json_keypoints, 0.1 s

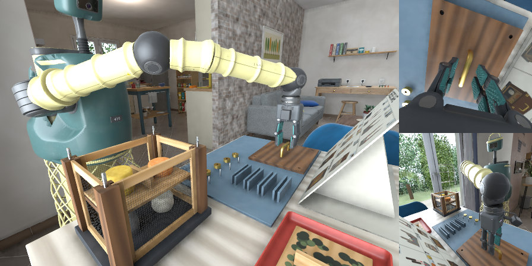R 902 228 69, 0 0 -100, 98 -19 0, 42. Base. Camera 970 -546 328, -49 82 -29, 86 50 -3
{"arm": {"points": [902.0, 228.0, 189.0, 871.8, 233.3, 68.9, 932.5, 221.7, 69.1]}, "base": [0.0, 0.0, 0.000]}

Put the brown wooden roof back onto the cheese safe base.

{"arm": {"points": [901.0, 228.1, 180.2, 871.0, 233.3, 60.1, 931.7, 221.7, 60.4]}, "base": [0.0, 0.1, 0.000]}
